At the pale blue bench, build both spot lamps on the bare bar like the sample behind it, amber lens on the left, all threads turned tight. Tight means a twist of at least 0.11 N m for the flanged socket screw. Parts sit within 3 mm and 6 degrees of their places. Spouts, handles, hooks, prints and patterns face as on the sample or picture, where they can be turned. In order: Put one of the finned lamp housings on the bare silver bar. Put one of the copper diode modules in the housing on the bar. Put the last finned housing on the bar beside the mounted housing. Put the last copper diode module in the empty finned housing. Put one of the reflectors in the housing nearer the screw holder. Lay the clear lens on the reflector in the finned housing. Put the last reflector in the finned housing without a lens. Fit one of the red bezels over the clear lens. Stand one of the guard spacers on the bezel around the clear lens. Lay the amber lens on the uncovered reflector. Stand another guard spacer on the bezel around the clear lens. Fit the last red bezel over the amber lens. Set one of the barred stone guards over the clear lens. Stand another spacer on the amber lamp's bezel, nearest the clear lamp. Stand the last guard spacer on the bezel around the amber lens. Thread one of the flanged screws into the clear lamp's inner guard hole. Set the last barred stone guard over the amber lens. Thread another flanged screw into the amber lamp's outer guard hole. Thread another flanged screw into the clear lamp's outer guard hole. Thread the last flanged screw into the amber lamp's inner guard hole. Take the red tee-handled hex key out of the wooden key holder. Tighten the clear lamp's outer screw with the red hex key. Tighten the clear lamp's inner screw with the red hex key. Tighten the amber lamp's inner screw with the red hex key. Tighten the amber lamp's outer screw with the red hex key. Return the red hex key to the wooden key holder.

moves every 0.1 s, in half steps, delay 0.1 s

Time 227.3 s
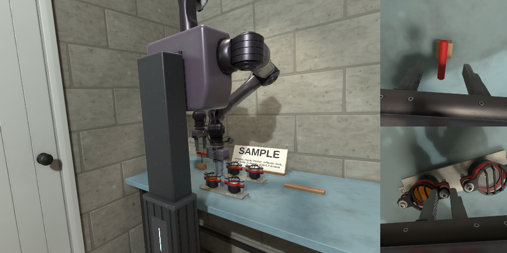C507 R529591505500600500572500430020e585473495 L514579592500600500433500426065e450473579

R501500499500498500500
hold
R500498497500500500487
R500498497500504500500
R500498497500514500500
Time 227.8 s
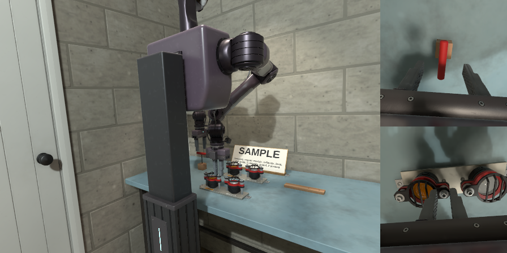C507 R529591505500600499574500433020e585473495 L514579592500600500433500426065e450473579

R500500497501552499500
R500500497501590499500
R500500497500606500500
R499500499500610500500
R497500500500610500500
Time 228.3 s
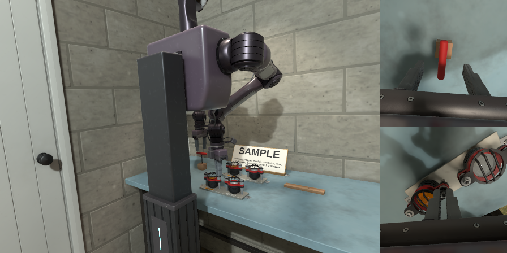C507 R529591505500600499515499401008e589481491 L514578592500600500433500426065e450473579

R497500500501610499500
R497500500501610499500
R500500500503610500500
R500500500503610500500
R500500500500610500500
